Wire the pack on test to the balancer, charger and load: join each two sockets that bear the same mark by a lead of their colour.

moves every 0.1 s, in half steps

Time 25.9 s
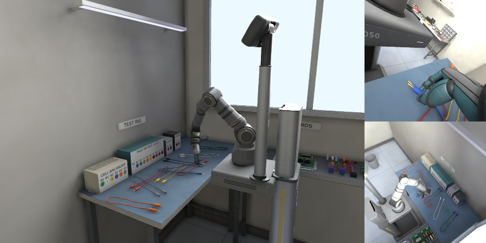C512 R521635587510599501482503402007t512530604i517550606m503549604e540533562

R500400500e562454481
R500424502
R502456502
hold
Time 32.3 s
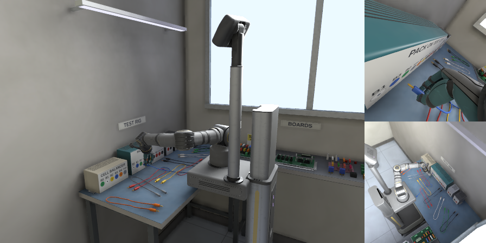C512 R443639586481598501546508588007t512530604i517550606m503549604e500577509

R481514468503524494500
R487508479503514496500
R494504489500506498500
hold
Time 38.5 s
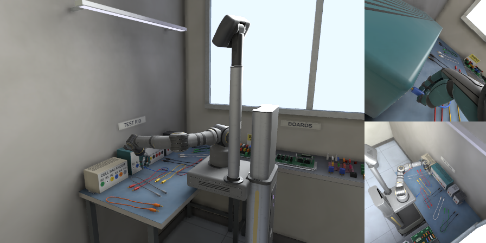C512 R438641585488599503563505578007t511530605i518549606m504549605e494582518

R490504512
R488500512
R486498510
R486494508
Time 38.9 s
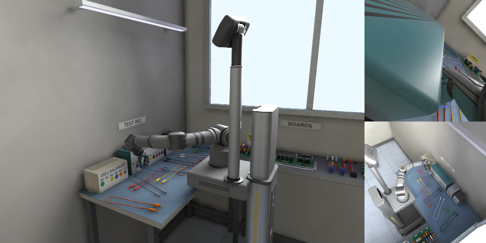C512 R436642587489599502564505577007t511530605i518549606m504549605e492582521

R487492504
R487492502t504513496i499489496
Rt504515495i499488495m500495498
Rt504516495i499487495m500494498
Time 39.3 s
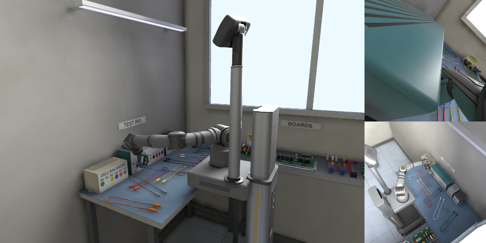C512 R436641587489599502564505577007t510530604i518549606m503550605e491582523

hold
hold
R502502500t505515495
R511504498
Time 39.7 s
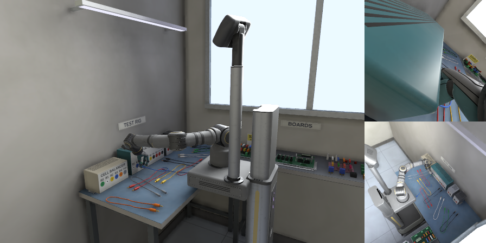C512 R436641587489599502564505577006t510530605i519549606m503550605e491582522

R519504493
R523504494t504514496i498488496m500495498e513508474
R519502495t503511496i498490496m500496498e512508480
Rt503512496e506508489
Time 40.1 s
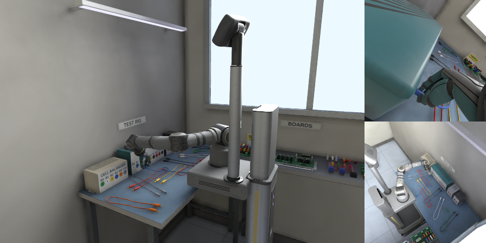C512 R439642585489599502564505577007t511529605i518549606m503549605e493583518

hold
Rm501497499
hold
R502498500
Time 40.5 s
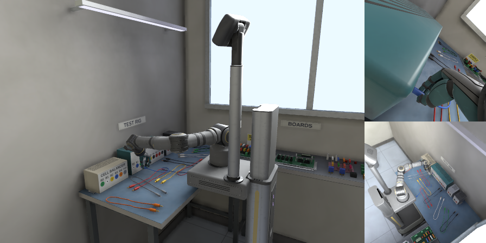C512 R439642585489599502564505577007t511529605i518548606m504549605e494583518

R511498496
R518498491
R521498487502494502500
R516496491503490505500
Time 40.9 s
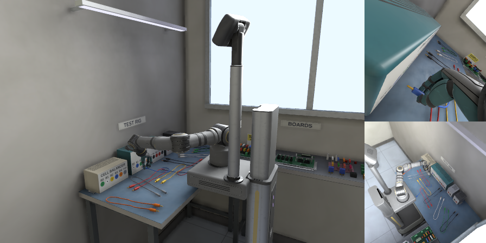C512 R442641584488599503562505578007t511529605i518548606m504549605e495582515

R505494495505486505500
R498492500505484505500
R495494503504486503500
R495496503502490502500
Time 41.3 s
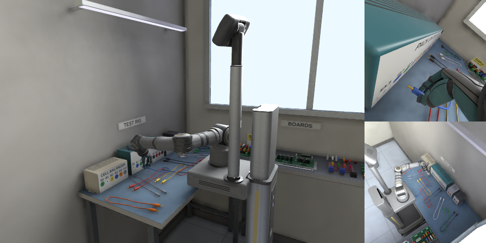C512 R442640583485599504555505583007t511529605i518548606m504549605e498582511

hold
hold
hold
R495500505498506500500
R491500506498512498500
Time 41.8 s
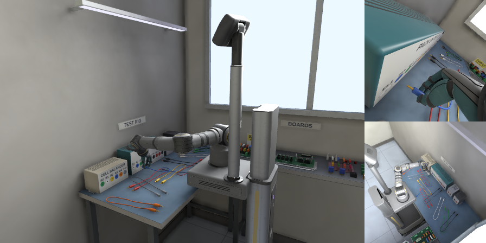C512 R441640583485599504554505584007t511529605i518548606m504549605e498581511

R486500510497516495500
R488500508497514495500
R490500508496510497500
R493502505498508500500
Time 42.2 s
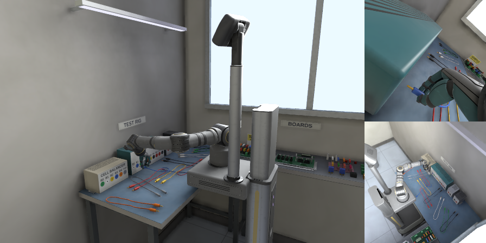C512 R439641584488599503561505579007t511529605i518548606m504549605e495582516

hold
hold
hold
R497498504
R493498505500502500500t502513496i500491497
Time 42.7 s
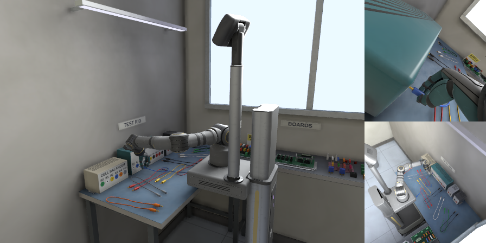C512 R438641585487599504563505577007t511529605i518548606m504549605e494582517

R490498508
R488500508
R488500510
R488500510
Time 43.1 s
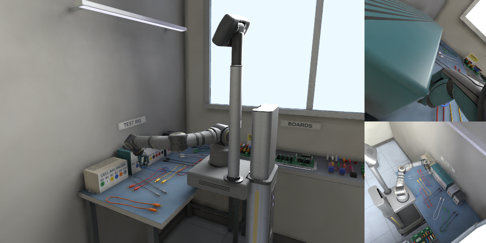C512 R436641586488599504564505577007t510529605i519548606m504549605e493583520

R488498510
R488498508500500502500
R489498506t505514496m500495498
Rt506515495i499490496m500493497
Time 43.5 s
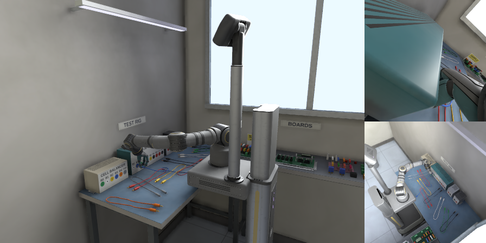C512 R435641587488599504564505577007t508530604i518548606m504551606e492583522

Rt507516495i499488496
Rm500492496
Rt507515495
Ri498488495
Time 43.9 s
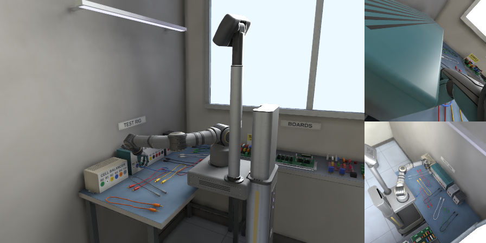C512 R435641587488599504564505576006t508531604i519548606m502551606e492583522

R500500500
R509500495
R516500491
R522500488
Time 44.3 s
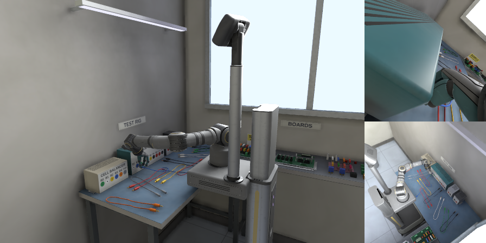C512 R436641586487599504564506577006t510530605i519548606m503550605e493582520

Rt506512496i499491497m501495499
Rm501496499
hold
hold
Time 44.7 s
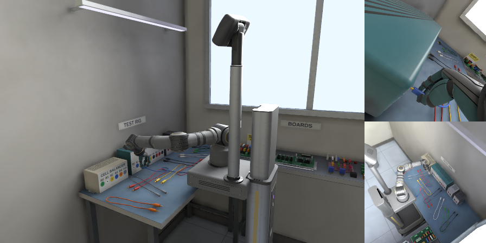C512 R438641585487599504564506577007t511530605i519549606m503549605e494582518

R511500496
R520500491500498500500
R522498488502494500500
R520498491502490502500
